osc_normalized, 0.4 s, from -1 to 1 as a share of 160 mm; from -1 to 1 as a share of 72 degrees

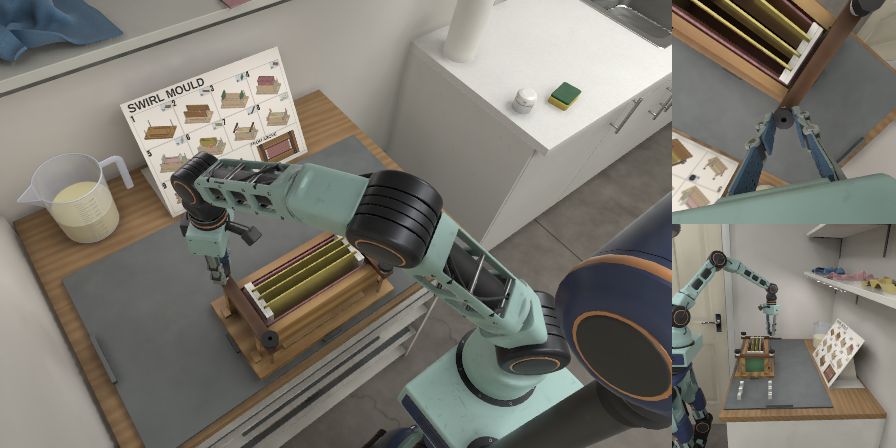R 501 304 167, 0 -1 -100, -75 66 0, 30. Base. Camera 0 470 1052, 42 -39 -82, -60 -80 8

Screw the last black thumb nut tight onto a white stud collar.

[0.000, -0.006, 0.000, 0.002, 0.000, 0.051, 0.30, 0.000, 0.000, 0.000]
